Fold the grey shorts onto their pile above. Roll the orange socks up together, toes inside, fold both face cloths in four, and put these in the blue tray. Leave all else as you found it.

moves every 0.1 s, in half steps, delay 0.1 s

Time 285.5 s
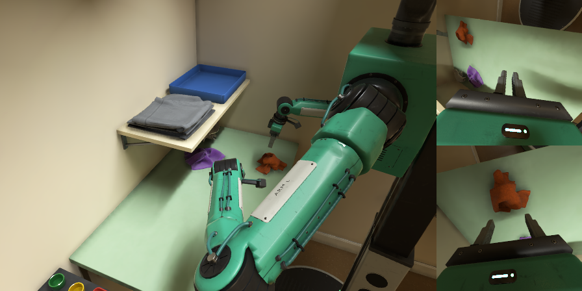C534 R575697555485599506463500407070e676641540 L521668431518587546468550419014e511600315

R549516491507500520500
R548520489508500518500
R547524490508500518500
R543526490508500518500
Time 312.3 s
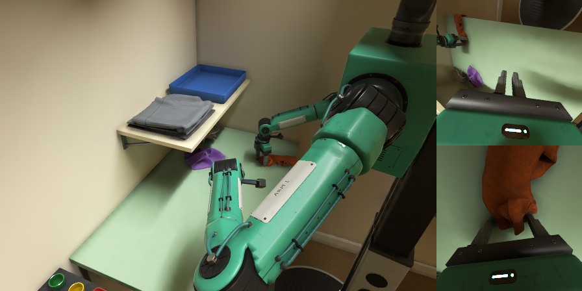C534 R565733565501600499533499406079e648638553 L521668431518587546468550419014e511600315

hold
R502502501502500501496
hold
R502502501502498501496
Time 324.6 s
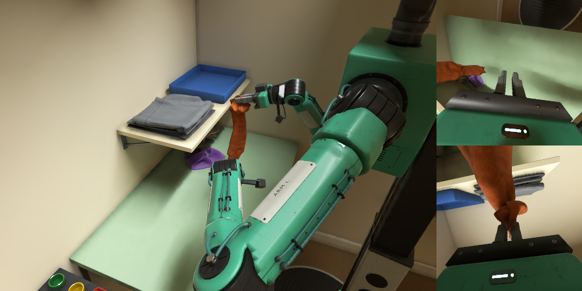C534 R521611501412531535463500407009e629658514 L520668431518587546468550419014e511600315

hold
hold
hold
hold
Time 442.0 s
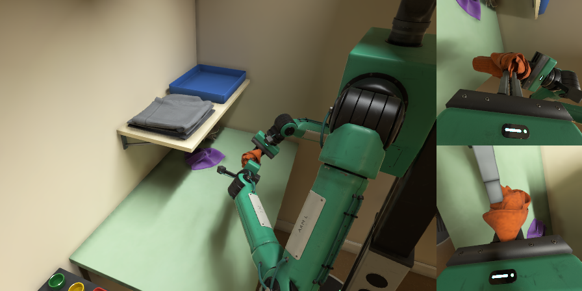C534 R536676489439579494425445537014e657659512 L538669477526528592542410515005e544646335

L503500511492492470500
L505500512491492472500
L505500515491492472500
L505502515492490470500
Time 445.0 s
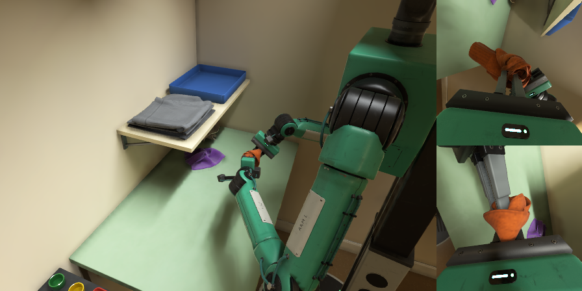C534 R536676489439579494425445537014e657659512 L539670482526528592499404529013e547650341

L500494484504504514500
L499492481505504515500
L498492480504504514500
L498494480503504511500
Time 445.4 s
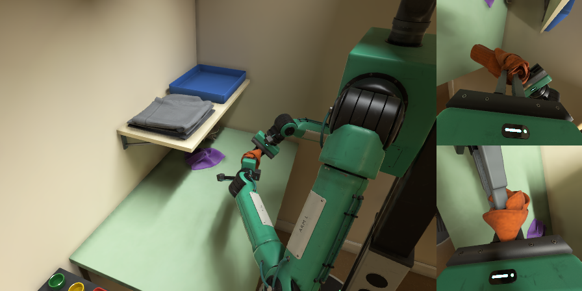C534 R536676489439579494425445537014e657659512 L539669478526527593509404526013e546648337

L499492481504504509500
L500492479502502508500
L500494479502502508500
L500494479502502508500
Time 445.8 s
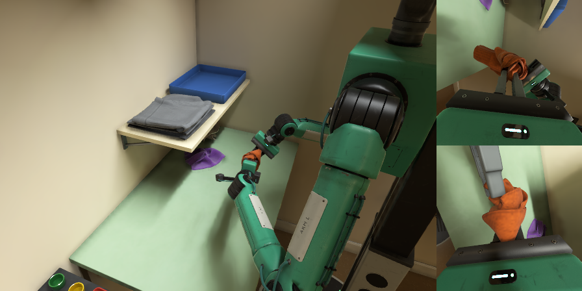C534 R536676489439579494425445537014e657659512 L538667474526528593516404524013e545646333

L498492480502502508500
L498492480501502505500
L498492480
L498492480
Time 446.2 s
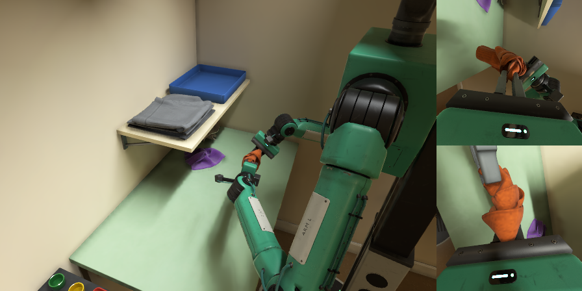C534 R536676489439579494425445537014e657659512 L537666470526528593521405523013e545643329

L498492480
L498490483
L497490482
L497490482
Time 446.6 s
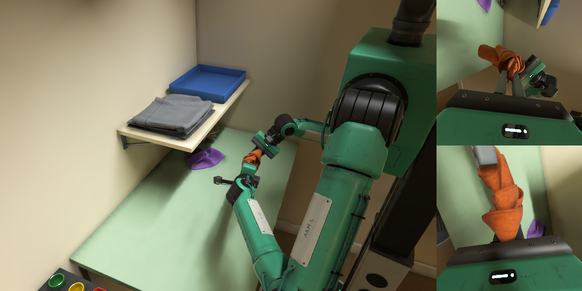C534 R536676489439579494425445537014e657659512 L536664466526528593521405523013e545641326

L497490482
L497492485
L500494488
L501496494
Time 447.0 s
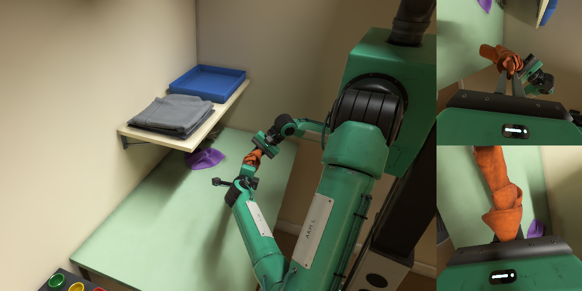C534 R536676489439579494425445537014e657659512 L535663462526528592521405523013e545638322

hold
hold
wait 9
L505498496500500500509
L504498493
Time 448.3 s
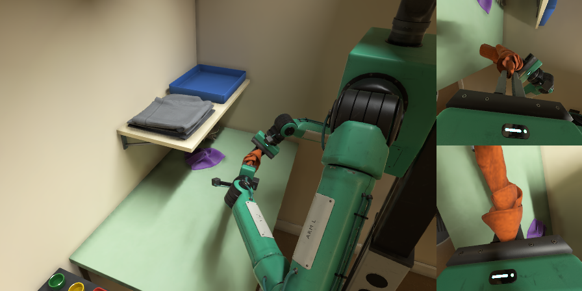C534 R536676489439579494425445537014e657659512 L535663462526528593521405523013e545638322

L505496491
L505496491
hold
hold
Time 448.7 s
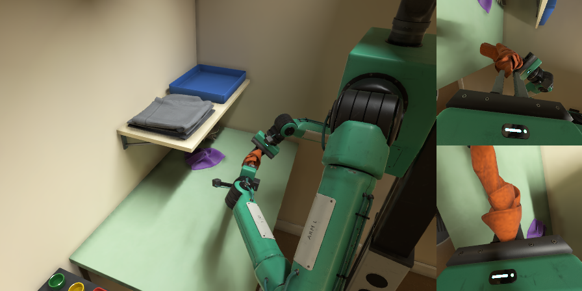C534 R536676489439579494425445537014e657659512 L535662460526528593521405523022e545637320

hold
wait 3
L503500499500500500496
hold
hold
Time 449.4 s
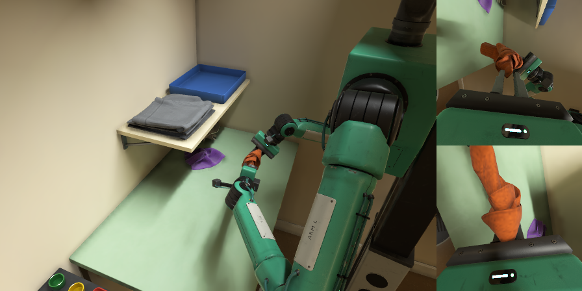C534 R536676489439579494425445537014e657659512 L535662460526527593521405523021e545637320

L502498501500500500496
hold
L503498499500500500496
hold
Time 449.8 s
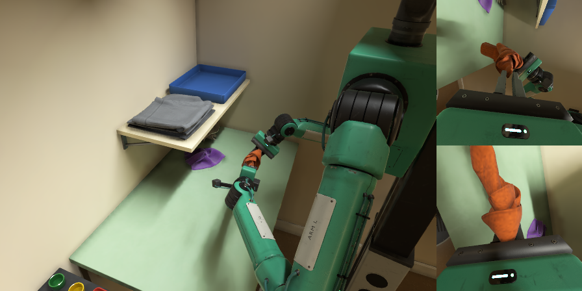C534 R536676489439579494425445537014e657659512 L535663460526527593520405523014e545637320

L504498500501500503497
hold
L502498501500500500497
hold
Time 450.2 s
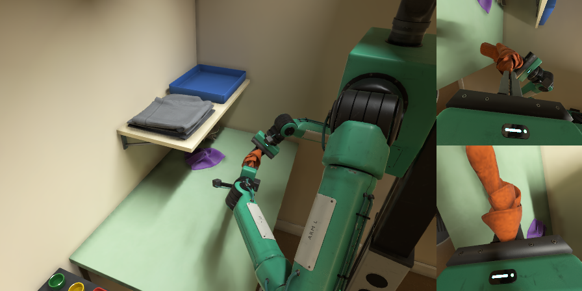C534 R536676489439579494425445537014e657659512 L535662460526527593521405522004e545637320

hold
hold
hold
L503498499500500500506
hold
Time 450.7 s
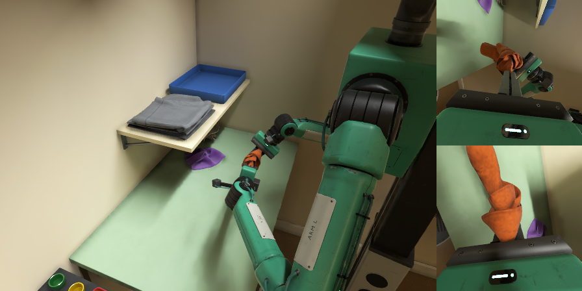C534 R536676489439579494425445537014e657659512 L535662460526527593521405522002e545637320

hold
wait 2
L504500505498498496500
L504502509497496489500
L504504516496494484500
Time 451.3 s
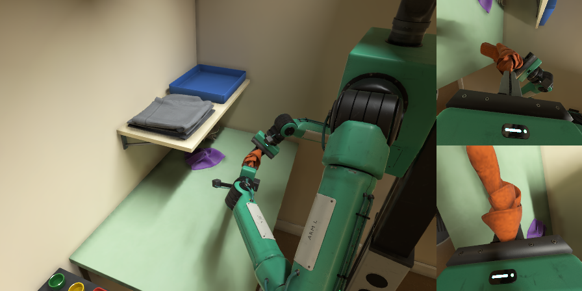C534 R536676489439579494425445537014e657659512 L535663460526528593519405523003e545637320

L505508519494494478500
L506508522493494475500
L506506522492492474500
L506506522492492474500
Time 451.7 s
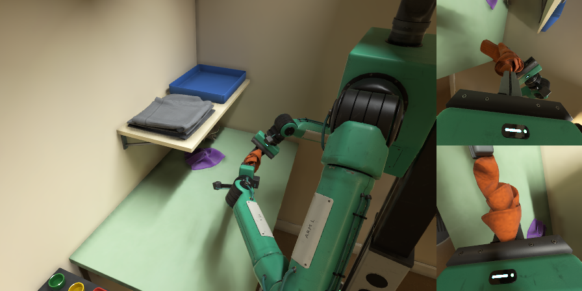C534 R536676489439579494425445537014e657659512 L536664464526527593504404527003e544639324

L507506520492492474500
L506504522493492473500
L506506522493492473500
L505506519493492473500
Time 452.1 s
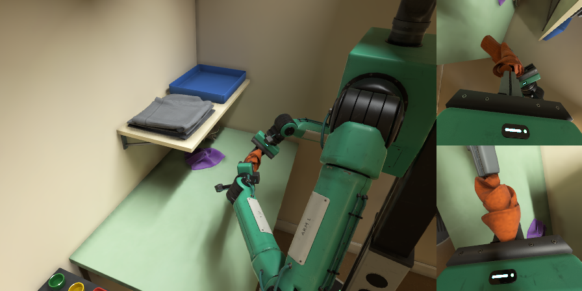C534 R536676489439579494425445537014e657659512 L537665469526528593483407532003e544642328

L505504519493492473500
L507504520493492473500
L507506520491492472500
L507506520491490472500
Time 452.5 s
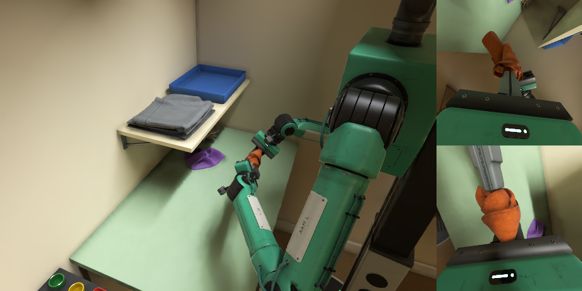C534 R536676489439579494425445537014e657659512 L537667473526527593463414536003e544644332

L505504519492490470500
L505504519492492470500
L507504520491492472500
L507504520491492472500
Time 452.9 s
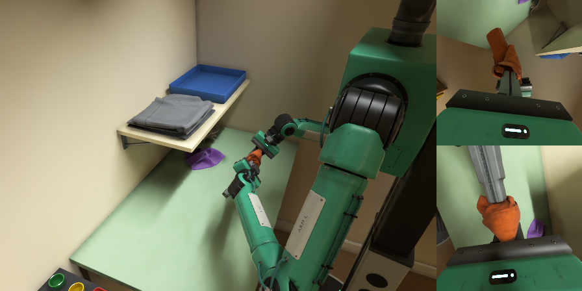C534 R536676489439579494425445537014e657659512 L538668477526527593443427538003e544647336

L506504517493492473500
L506502513494492478500
L506500510496494486500
L504500505498498492500
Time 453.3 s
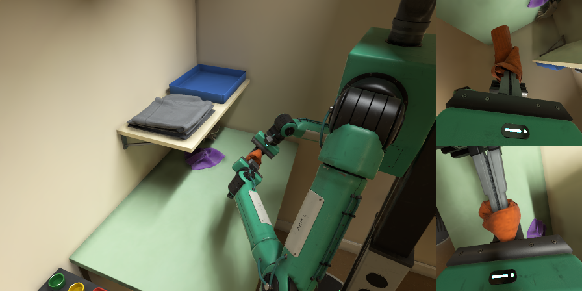C534 R536676489439579494425445537014e657659512 L539669481526528593428442538003e545649339

L503500502499500497500
hold
hold
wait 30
L503498502500500500517
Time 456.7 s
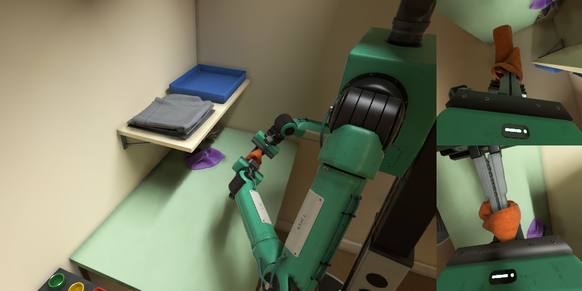C534 R536676489439579494425445537014e657659512 L539669481526528593425445537003e545649340

hold
hold
hold
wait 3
L502498497502500504500
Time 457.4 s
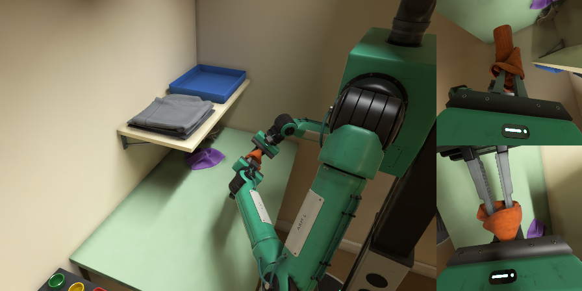C534 R536676489439579494425445537014e657659512 L539669482526528592425445537020e545649340

L500498493503502506500
L500496488502502508500
L499494486501504510500
L498494483503504511500
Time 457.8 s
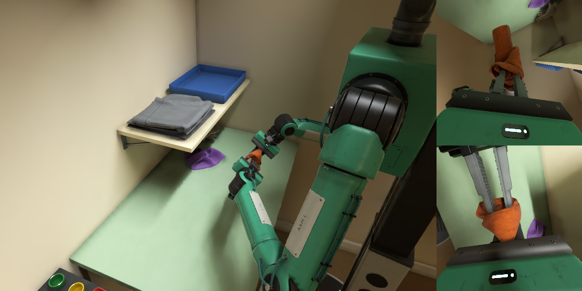C534 R536676489439579494425445537014e657659512 L539669480526528593428441537020e545648339

L497494485505504512500
L497494485505502512500
L498494483504502514500
L498494483504504514500
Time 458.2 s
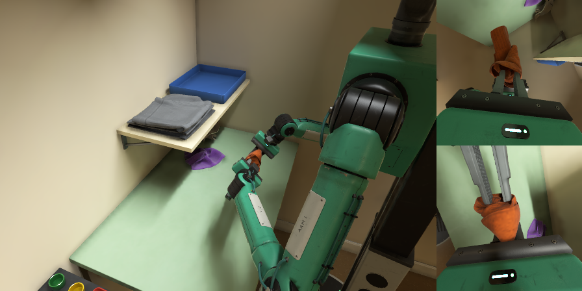C534 R536676489439579494425445537014e657659512 L538668476526527593434434537020e545647335

L500492484504504514500
L500492484504504514500
L500492484504504514500
L498494483504504514500
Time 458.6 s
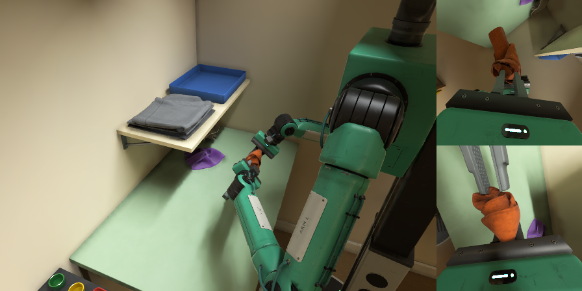C534 R536676489439579494425445537014e657659512 L537667473526528593443427538020e544645332

L499492486504504514500
L500494488503504511500
L500494493503502506500
hold
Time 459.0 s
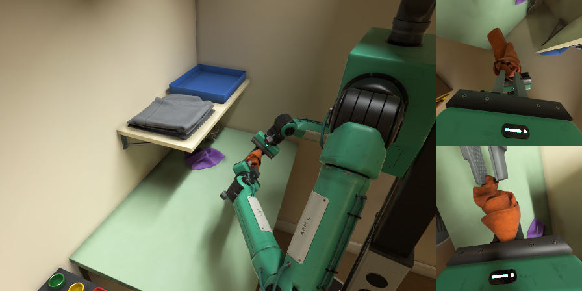C534 R536676489439579494425445537014e657659512 L537666470526528593450422537020e544643329

L503498499
hold
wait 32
L503498499499500502496
hold
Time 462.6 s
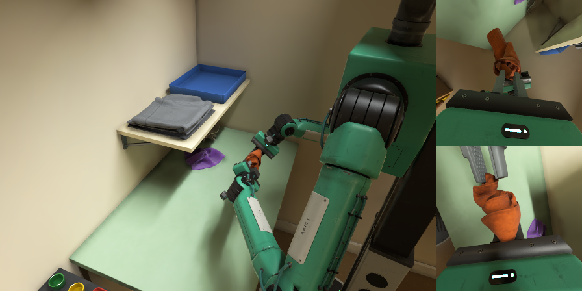C534 R536676489439579494425445537014e657659512 L537666470526527593450421537020e544642329

L503498499500500500496
hold
L502500501500500500497
hold
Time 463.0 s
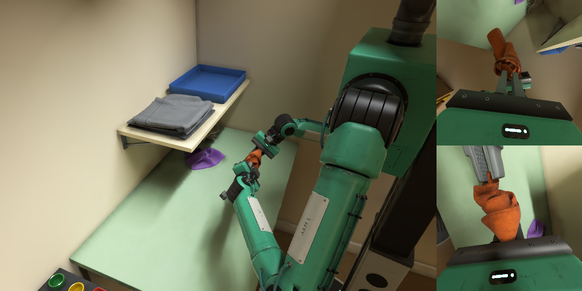C534 R536676489439579494425445537014e657659512 L537665470526527593451421537007e544642329

L503498499500500500497
hold
hold
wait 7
R503498499500500500526
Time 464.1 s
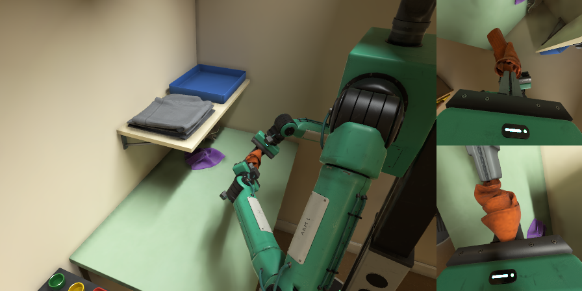C534 R536676489439579494425445537014e657659512 L537665470526527593451421537003e544642329

hold
hold
hold
hold
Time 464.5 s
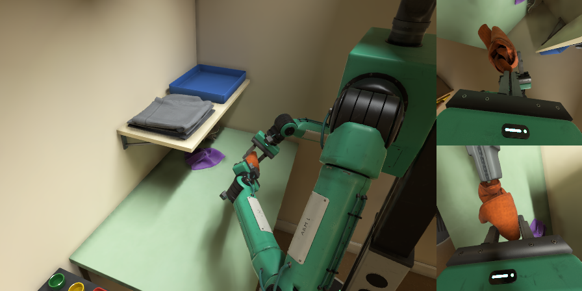C534 R536676489439579494425445537040e657659512 L537665470526527593451421537003e544642329

hold
hold
L502500504499500497500
L503500506498498492500
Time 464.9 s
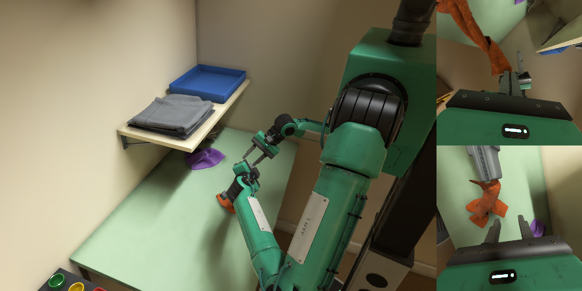C534 R536676489439579494425445537040e657659512 L537666470526527593451421537003e544642329

L504502509496496486500
L504504514496494484500
L504504516495494481500
L505504515493494480500
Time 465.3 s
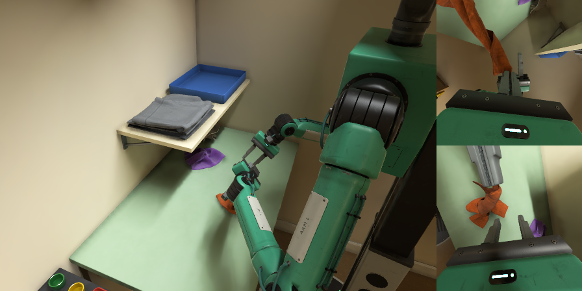C534 R536676489439579494425445537040e657659512 L537666472526527593443427537003e544644331

L505504515493494480500
L505506515494494478500
L505504515494494478500
L505504515495494481500
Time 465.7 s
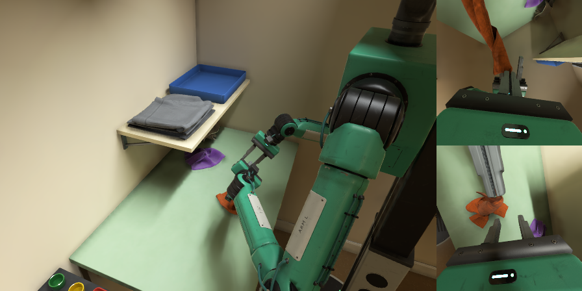C534 R536676489439579494425445537040e657659512 L537668475526527593431439538003e544646334

L504502516495494481500
L504504516495494481500
L504504516494494483500
L505504515494496483500
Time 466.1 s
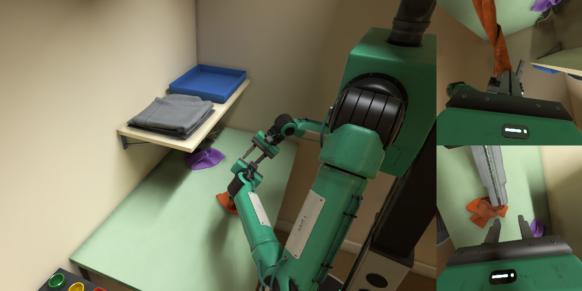C534 R536676489439579494425445537040e657659512 L538669479526527593421451536003e545648337

L505502515495496481500
L505504515495494481500
L505504515496494484500
L505502515496494484500
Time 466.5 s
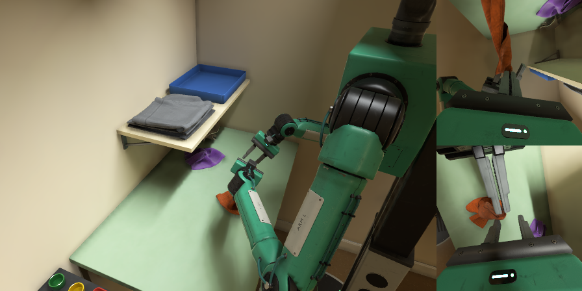C534 R536676489439579494425445537040e657659512 L539670482526527593413464535003e545649341

L505500512495496485500
L504500509497498489500
hold
hold
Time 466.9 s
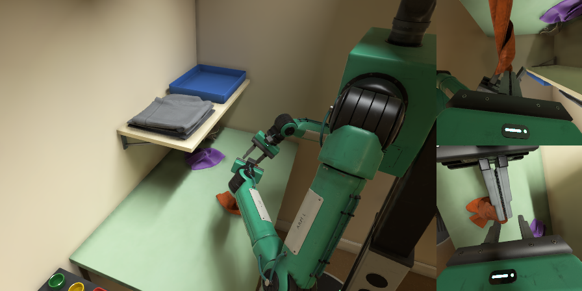C534 R536676489439579494425445537040e657659512 L539670485526527593409475533003e546651343

hold
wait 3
R509490501
R518478501
R529466503 L503496499
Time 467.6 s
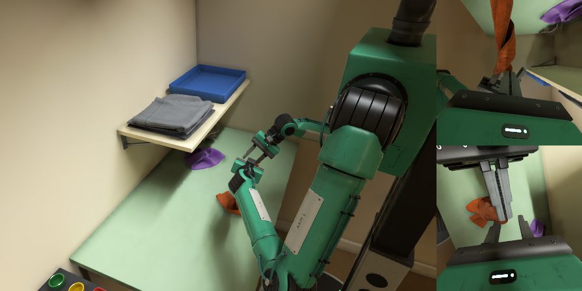C534 R537676489439579494425445537040e657659512 L539670485526527593409475533003e546651343

R535458504 L503494499
R538454506e516494516 L502492497
R537456508e515492522 L500490496
R534466517504496498500e511488529 L500486493497500501500
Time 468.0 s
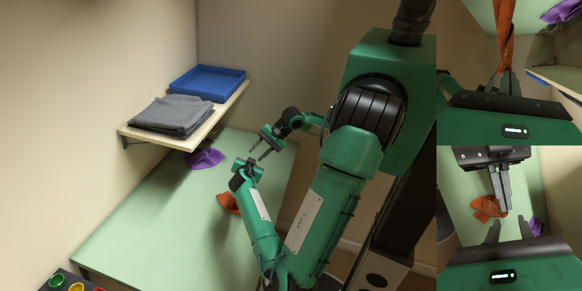C534 R543667490439579494425445537040e661658514 L539670485526527593409475533003e546651343

R526478527510490494500 L498480492
R520488533515484490500 L497474489495500501500
R518496533519480488500 L498468487494500503500
R515500534520478489500 L497460485494500503500
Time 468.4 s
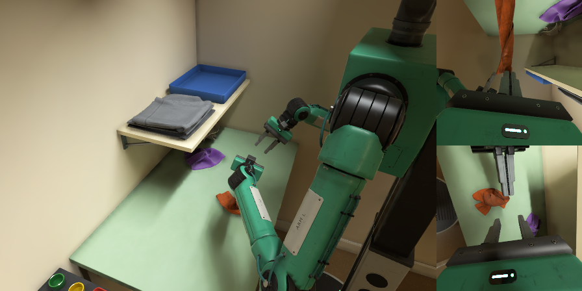C534 R549662495442581495421446529040e662655522 L538666483526530592409475534003e544649341

R515500534521476487500 L498454480492500502500
R513500533519478488500 L499448478492500502500
R513500530518480489500 L498446480494500503500
R512502528518482489500 L496446479495500504500
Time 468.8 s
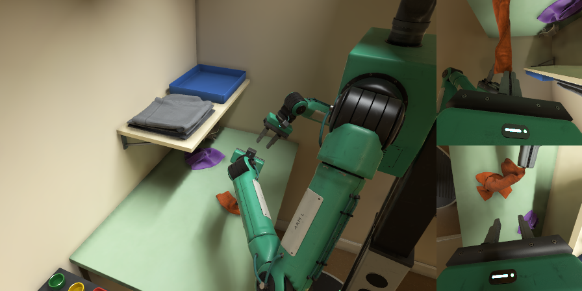C534 R552663502450587499413451507040e660651533 L538657479525535590410475535003e541647339

R511500529515484490500 L496446479495500501500
R510500527514486492500e491478536 L496444479495500501500
R510502527514486492500 L498444480
R508502526514486492500 L499446478496500502500
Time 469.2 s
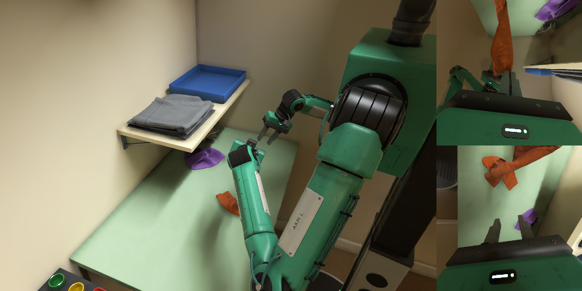C534 R554663508457590503410457491040e658646540 L536645475524540589410475536003e538644337

R509502524512486491500 L499446478495500501500
R509502524511486493500 L496444479496500502500
R507504525511488493500 L496446479496502502500
R507504525511488493500 L498446480
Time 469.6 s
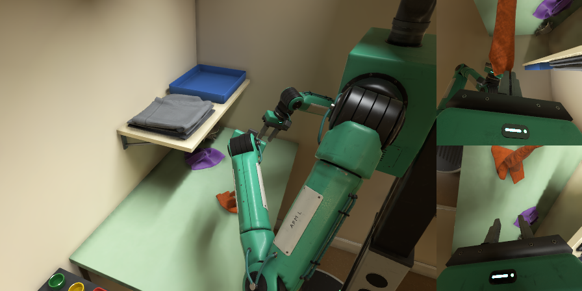C534 R555664514461592507410464477040e657643546 L535634471523543587410475536003e533641336

R506502522510488494500 L498444480497500501500
R508504523510488494500 L499446478496500500500e466476499
R508504523510490494500 L499448478496500502500
R504502516509492496500 L497458485
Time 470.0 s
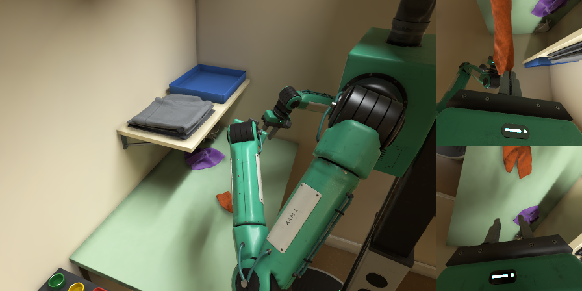C534 R556665519465593511410470467040e657639550 L534622466523545586411475537003e527637335

R503502511506494497500 L499472490
L501484494498500499500
hold
hold
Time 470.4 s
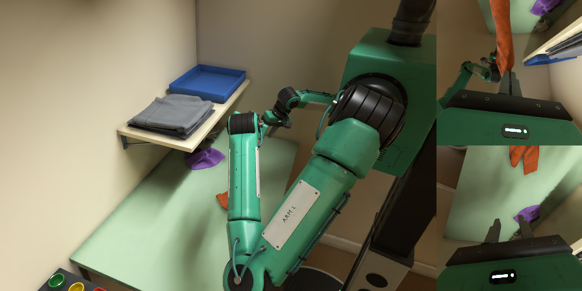C534 R557666522467593514411474461040e657638552 L533616464523547585411475537003e523634335

hold
hold
R503498499
hold
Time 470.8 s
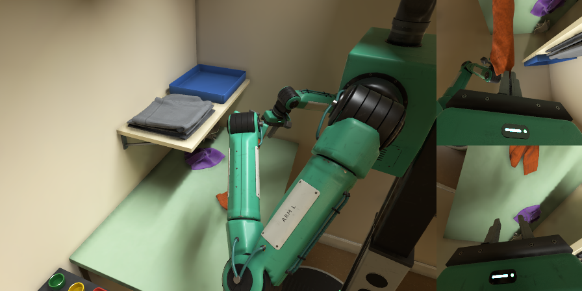C534 R557666522467593514411474462040e657638552 L534616464523547585411475538003e523634335

hold
hold
hold
hold
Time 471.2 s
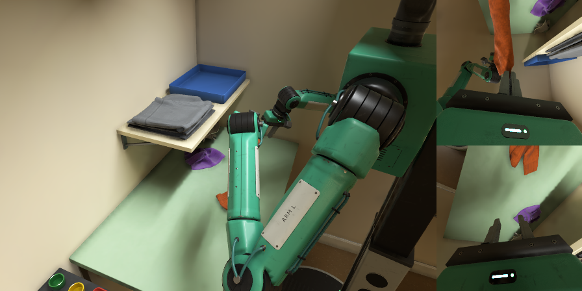C534 R557666522467593514411474462040e657638552 L534616464523547585411475538003e523634335

hold
hold
hold
hold
